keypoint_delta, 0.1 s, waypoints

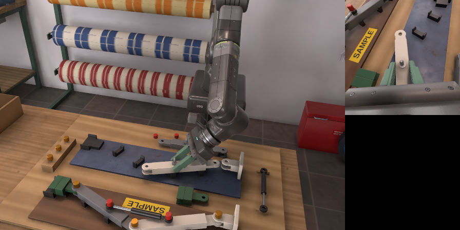R 32 656 725, -70 70 -10, -14 1 99, 30. Base. Camera 717, 2 55 84, 100 -3 0

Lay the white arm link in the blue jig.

R512505500494498532503498475 B500500500
